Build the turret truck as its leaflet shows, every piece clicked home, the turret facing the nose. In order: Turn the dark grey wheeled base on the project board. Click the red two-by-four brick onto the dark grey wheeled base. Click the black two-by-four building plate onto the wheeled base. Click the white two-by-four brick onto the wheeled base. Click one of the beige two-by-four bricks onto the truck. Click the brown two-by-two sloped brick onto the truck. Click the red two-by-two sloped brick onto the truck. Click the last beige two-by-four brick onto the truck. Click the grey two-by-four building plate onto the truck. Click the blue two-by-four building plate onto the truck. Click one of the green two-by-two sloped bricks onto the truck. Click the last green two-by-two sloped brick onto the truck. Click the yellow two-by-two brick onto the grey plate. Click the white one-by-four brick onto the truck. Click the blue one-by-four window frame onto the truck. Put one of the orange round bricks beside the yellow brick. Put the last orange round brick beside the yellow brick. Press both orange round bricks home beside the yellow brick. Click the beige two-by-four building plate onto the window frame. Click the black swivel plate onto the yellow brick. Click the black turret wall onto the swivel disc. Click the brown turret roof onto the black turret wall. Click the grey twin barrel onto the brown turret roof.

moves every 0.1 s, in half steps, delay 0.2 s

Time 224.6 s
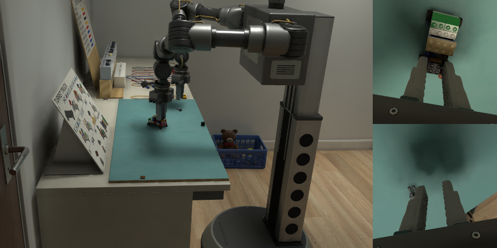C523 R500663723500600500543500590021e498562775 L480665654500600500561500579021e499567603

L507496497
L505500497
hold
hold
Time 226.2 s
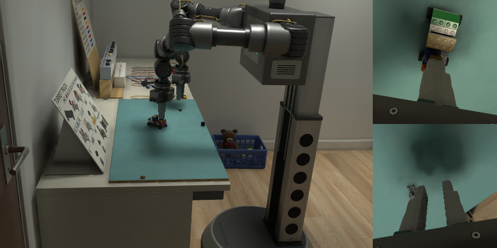C523 R500663723500600500543500590021e498562775 L480664654499600501561500579000e499566603

hold
L502510498
L502500498
L502486500500496500500
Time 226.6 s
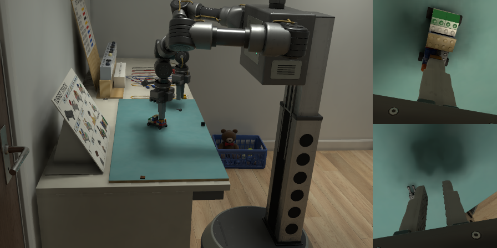C523 R500663723500600500543500590021e498562775 L480664654499600500561500579000e499566603

L506472501500486500522
L521468505500458500500
L539476509500428500500
L559488511500406500500
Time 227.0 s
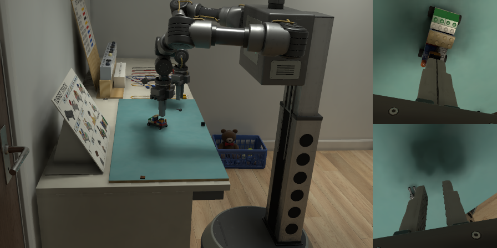C523 R500663723500600500543500590021e498562775 L481660654500600500554500584007e499564602

L573496514498396498500
L582500518500394498500e498526508
L584500518500398500500e500504516
L586500519500398500500e500486529
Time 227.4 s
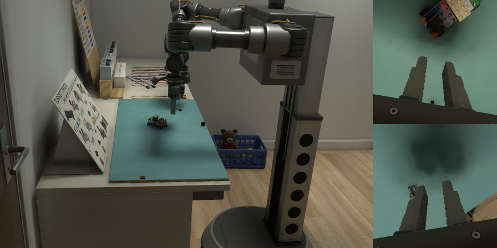C523 R500663723500600500543500590021e498562775 L494658657500600500489500599022e499568600

L586500517498396498500e501488535
L581504516498394498500e503476544
Re500498498 L569508513500392498500e506470548
L557520510500396500500e504496538
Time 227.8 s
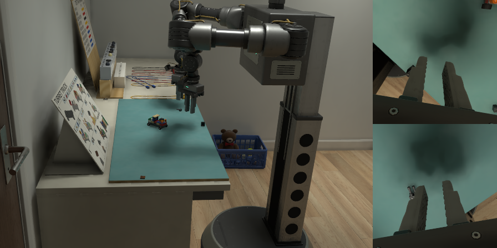C523 R500663723500600500543500590021e498562775 L513658661500600500424500565022e499567605

L545536508500404498500e502534527
L529536506500430498500e502540517
L516526503500458498500e502532509
L506514501500482500500
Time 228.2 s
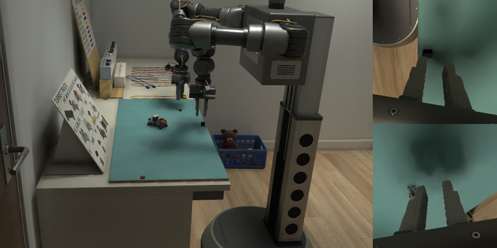C523 R500663723500600500543500590021e498562775 L524663663500600500400500499022e500567613

L504506501500494500500
hold
hold
L500510498
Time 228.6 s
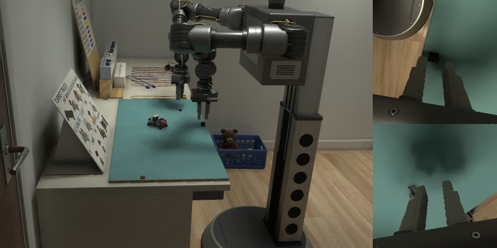C523 R500663723500600500543500590021e498562775 L525666663500600500401500485022e500571615

L502520500
L504524501
L504524501
L502520500
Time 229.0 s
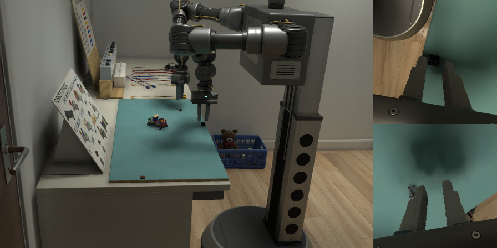C523 R500663723500600500543500590021e498562775 L525669663500600500401500485022e500573615

L500514500
hold
hold
L500500500500500500478
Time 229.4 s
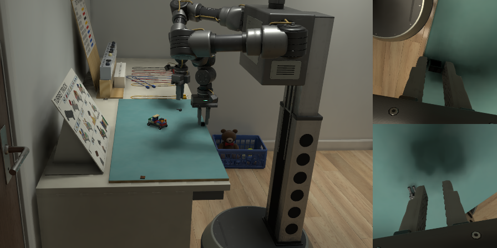C523 R500663723500600500543500590021e498562775 L526672663500600500401500486022e501577615

hold
hold
hold
hold
hold
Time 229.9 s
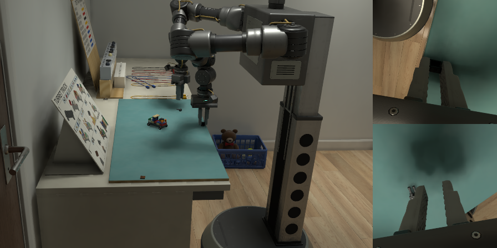C523 R500663723500600500543500590021e498562775 L526672663500600500401500486015e501577615

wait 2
L496486499
L488470497500496500500
L469450493500486500500
L447436488500476500500
L422442483500464500500
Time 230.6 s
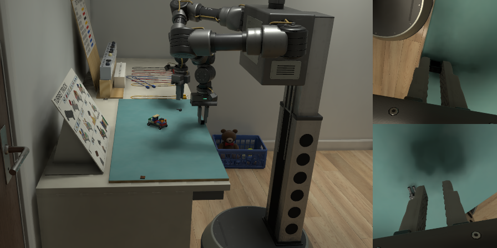C523 R500663723500600500543500590021e498562775 L525669663500600500401500485015e500574614

L404458481500454500500
L394478479500448500500e499466467
L396494479500446500500e500464482
L400498480500450500500
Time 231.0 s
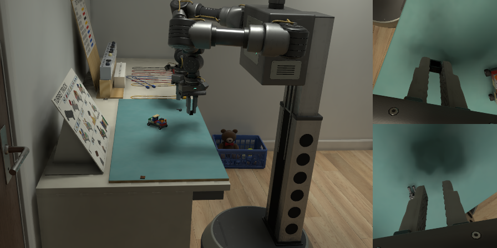C523 R500663723500600500543500590021e498562775 L509658660500600500408500460015e499565606

L410498482500456502500
L428502484500464502500
L445504488500474502500
L467508493500484500500
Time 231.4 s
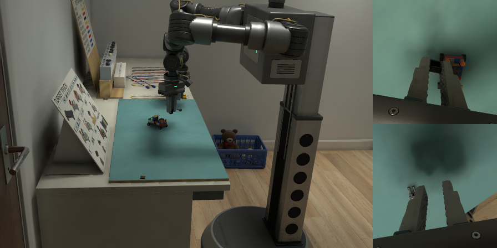C523 R500663723500600500543500590021e498562775 L490657657501600500426501433015e499561602

L484510497500492500500
L494508499
hold
hold
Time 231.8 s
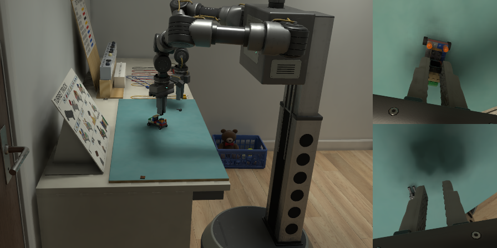C523 R500663723500600500543500590021e498562775 L480658654501600500439500421015e499563603

hold
L502502502
L500504502
L500508500
L500512500
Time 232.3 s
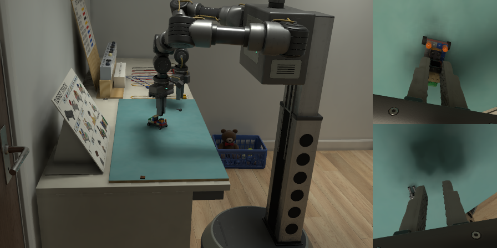C523 R500663723500600500543500590021e498562775 L480659654501600500439500421015e499564603

L500510500
L500506500
L502504500
L502504500
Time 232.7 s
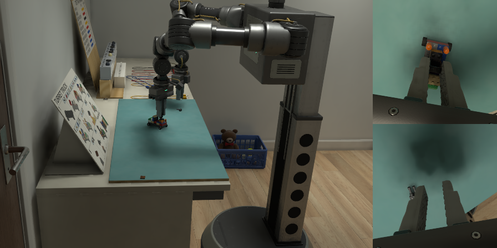C523 R500663723500600500543500590021e498562775 L480661655501600500439500421015e499565603

L500504500
L500502500
hold
hold
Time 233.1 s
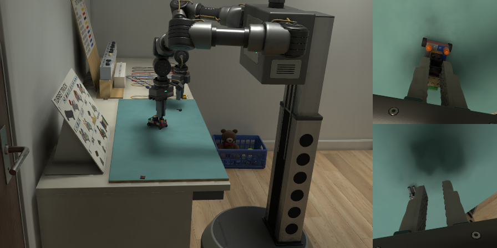C523 R500663723500600500543500590021e498562775 L480662655500600500439500421015e499566603

L500508500
L500514500
hold
L502512498500500500500
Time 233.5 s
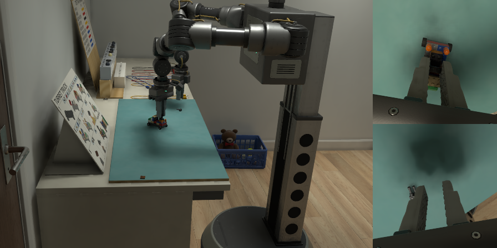C523 R500663723500600500543500590021e498562775 L480662655500600500439500421015e499566603

hold
hold
L500506500
L500500500
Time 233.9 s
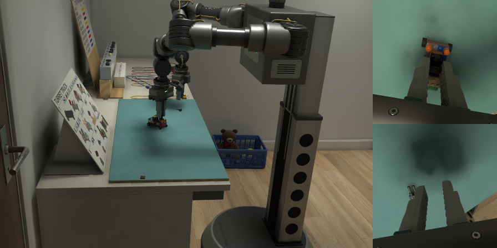C523 R500663723500600500543500590021e498562775 L480662655500600500439500421015e499566603

hold
L502500500500500500510
L502500498500500500506
hold
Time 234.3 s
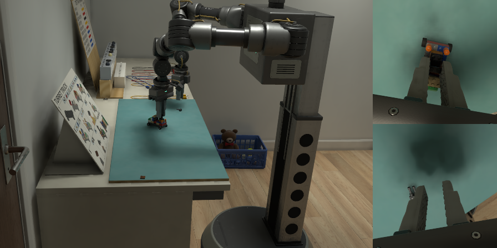C523 R500664723500600500543500590021e498562775 L479662655500600500439500421015e499566603

hold
L500496500
L500486500
L499474496e501472496
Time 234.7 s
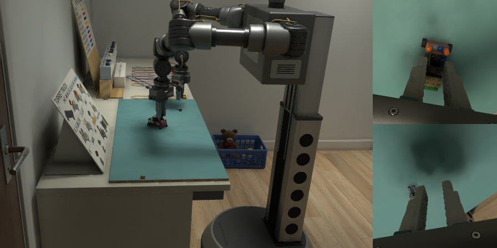C523 R500663723500600500543500590021e498562775 L480662655500600500439500421021e499566603

L498462479500498500500e501468478
L497458458500496500500e501468457
L495470431500494500500e502476433
L493488410500490500500e505486419
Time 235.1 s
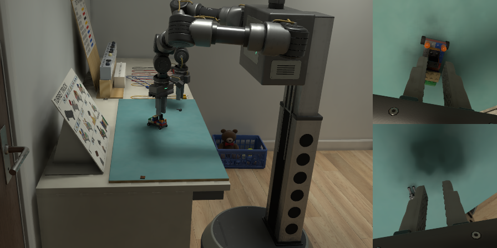C523 R500664723500600500543500590021e498562775 L480657653500600500439500421021e499562601

L492498398500488500500e509494410
L491498394500486500500e515496405
L491500390500482500500e520496408
L491500390500480498500
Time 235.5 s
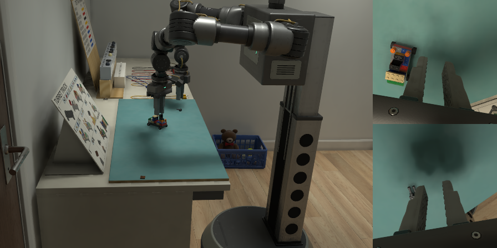C523 R500663723500600500543500590021e498562775 L478653636500600500445500417021e500558585

L491500392500478498500
L489500389498476500500
L491502390498474500500
L491500390500474500500e537496426
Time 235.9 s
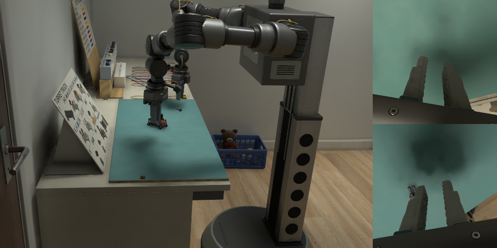C523 R500663723500600500543500590021e498562775 L476653613500600501457501410021e505558565

L491500390500474500500e537496432
L491498394500478500500e538494439
L491500392500480500500
L491500392500482500500
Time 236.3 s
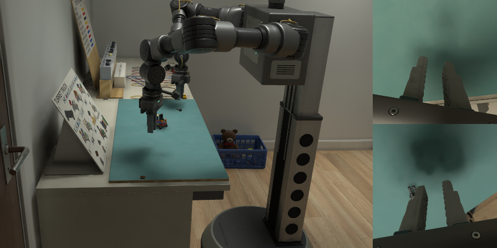C523 R500663723500600500543500590021e498562775 L474653589500600500475500403021e512558550

L491506392498484500500
L491514392498484500500
L491534400500488502500e520518476
L491550410500490502500
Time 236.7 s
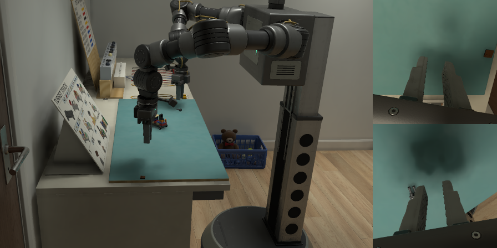C523 R500663723500600500543500590021e498562775 L472653566501600500488500401021e520559539

L493554427500492500500
L496548444498494500500
L497534467
L497520485500498502500
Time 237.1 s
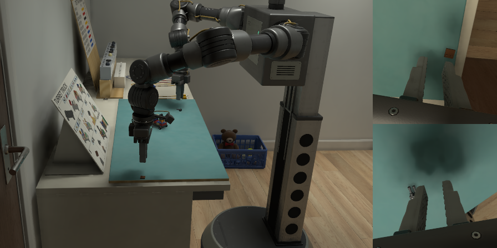C523 R500663723500600500543500590021e498562775 L470662547501600501497501400021e523564535

L499508494
L500502498
hold
hold
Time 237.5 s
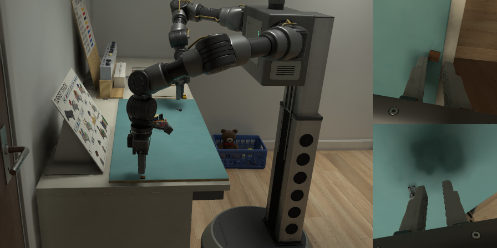C523 R500663723500600500543500590021e498562775 L469668542500600500498500400021e523568535

L500510502
L501520504500502500500
L501526504
L502526502
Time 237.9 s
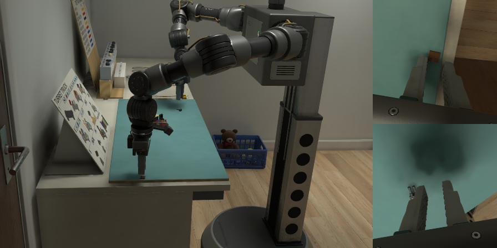C523 R500663723500600500543500590021e498562775 L469669542500600500498500400021e523568535

L500520500
L500514500
L500506500
hold
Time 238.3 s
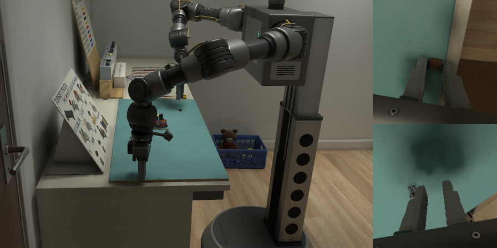C523 R500663723500600500543500590021e498562775 L469674542500600500497500400021e522572536

L500502498500500500479
hold
hold
hold
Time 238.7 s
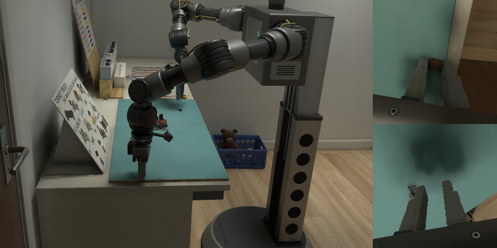C523 R500663723500600500543500590021e498562775 L469674542500600500497500400016e522573536

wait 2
L501492504500504500500
L502478511500512500500
L501458523500530500500
L504442540500548500500
L505432562500566500500
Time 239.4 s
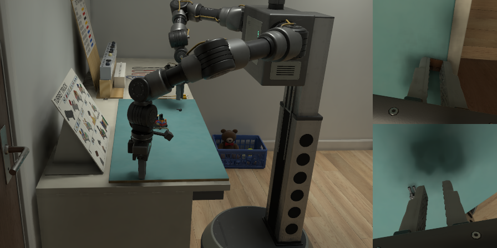C523 R500664723500600500543500590021e498562775 L470672543500600500494500400015e522571535

L507430579500576500500
L507442588500582498500e481444529
L509456590500582498500e478448536
L509476592500582498500
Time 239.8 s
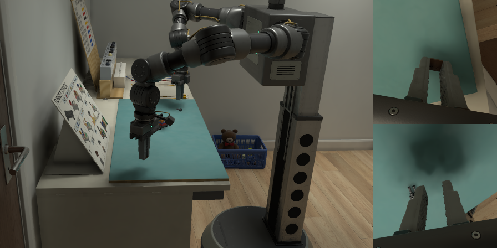C523 R500663723500600500543500590021e498562775 L471659555499600500451500413015e522561536

L509488592500580500500
L507496592500582500500
L507498592500582500500
L509500592500580500500e469484559
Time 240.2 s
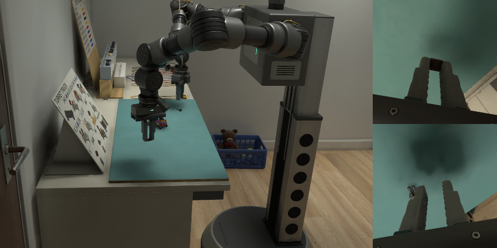C523 R500663723500600500543500590021e498562775 L472653574500600500410500456015e516553544

L509500592502580500500e470484563
L506500593502582500500
L509500592500582500500
L507500590500580500500
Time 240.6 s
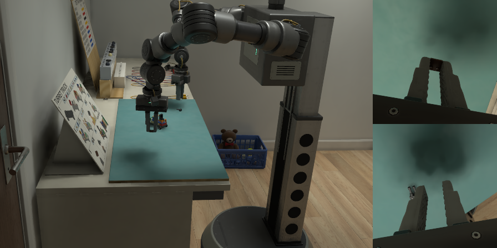C523 R500663723500600500543500590021e498562775 L474653594500600500401500515015e510549557

L507500590500580500500
L508500594500582500500
L509498592502582500500e482500572
L507498592502580500500e485504570
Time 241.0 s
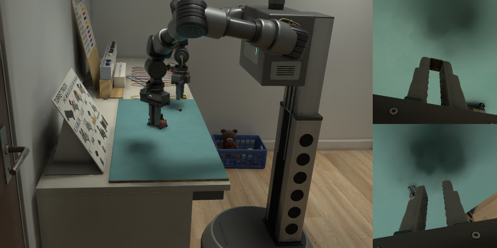C523 R500663723500600500543500590021e498562775 L476653613500600500427500568015e504548572

L507500590500580500500e489498579
L509502588500582500500e493492587
L507500588500582500500
L506498577502580500500
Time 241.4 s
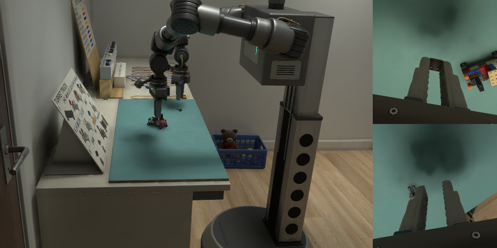C523 R500663723500600500543500590021e498562775 L477653633500600500479500598015e501547588

L506500565502576500500e500506555
L504502548502566500500e500510539
L503506535500552500500e499514531
L501508523500532500500e498516518
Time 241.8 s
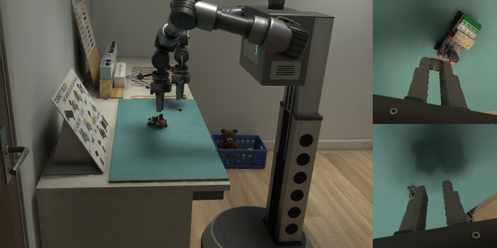C523 R500663723500600500543500590021e498562775 L479653649500600500537500593015e501546604

L503510513500516500500e497518505
L501506504e498512502
Le498506498
hold
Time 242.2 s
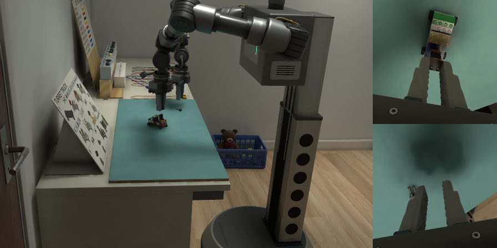C523 R500663723500600500543500590021e498562775 L479655655500600500560500580015e501549608

hold
L500504500500502500500
L500508500500504500500
L502514500
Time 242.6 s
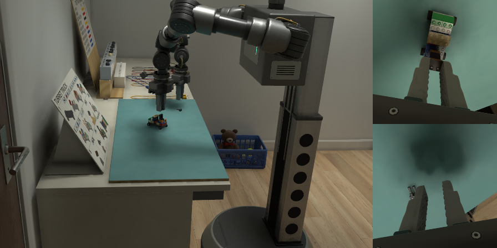C523 R500663723500600500543500590021e498562775 L479655655500600500561500580015e501550608

L502516500
L500512500
L500508500
L500506500
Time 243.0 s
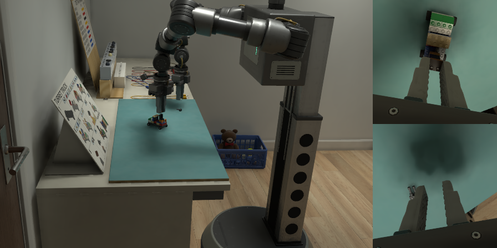C523 R500663723500600500543500590021e498562775 L479657655500600500562500578015e500552608

L500506498
hold
hold
L500486500
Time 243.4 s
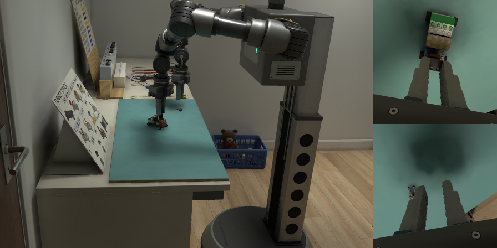C523 R500663723500600500543500590021e498562775 L479659655500600500562500578015e500553609

L500472500
L500476500
hold
hold
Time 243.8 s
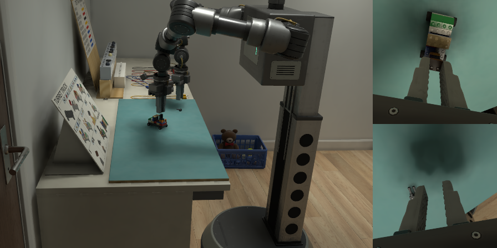C523 R500664723500600500543500590021e498562775 L479656655500600500562500578015e500551608

hold
L500504498500496500500
L500506498500494500500
L500512498
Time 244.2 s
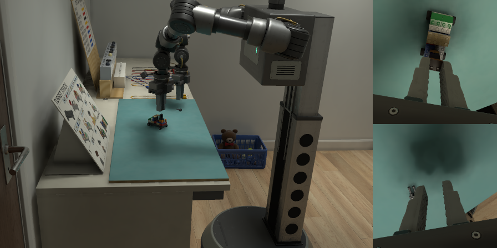C523 R500663723500600500543500590021e498562775 L479655655500600500562500578015e501550608

L500516500500498500500
L502514500
L500508500
L500506500
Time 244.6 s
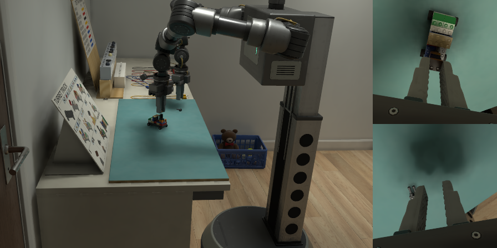C523 R500663723500600500543500590021e498562775 L479657655500600500560500580015e500552608

L500506500
hold
hold
L500486500
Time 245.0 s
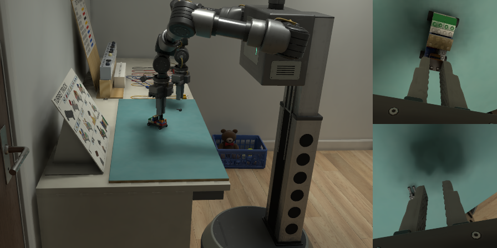C523 R500663723500600500543500590021e498562775 L479659655500600500559500580015e500554608

L500472500
L500476500
L502490498
hold
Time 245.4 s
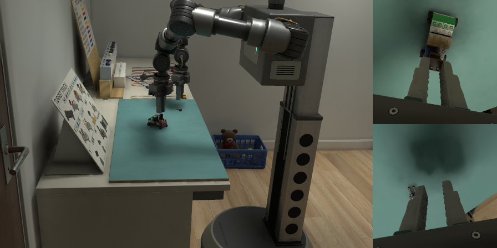C523 R500664723500600500543500590021e498562775 L479657655500600500559500580015e500552608

hold
L500504500500504500500
L500508500500506500500
L500512500
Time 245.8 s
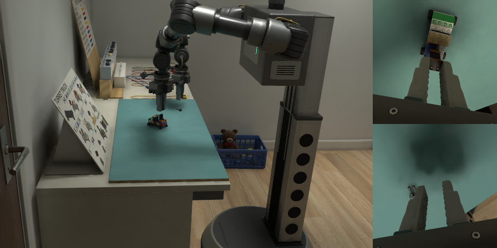C523 R500663723500600500543500590021e498562775 L479655655500600500559500580015e500551607

L500516500
L500514500
L500508500
L500506500
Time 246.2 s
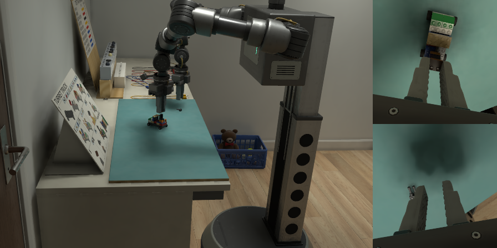C523 R500663723500600500543500590021e498562775 L479657655500600500562500579015e500552608

L502506500
hold
hold
hold
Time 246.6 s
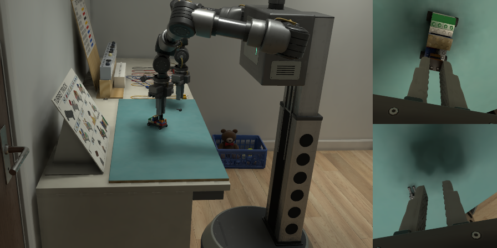C523 R500663723500600500543500590021e498562775 L479659655500600500562500579015e500554608

L500486500
L500472500
L500476500
L502490498
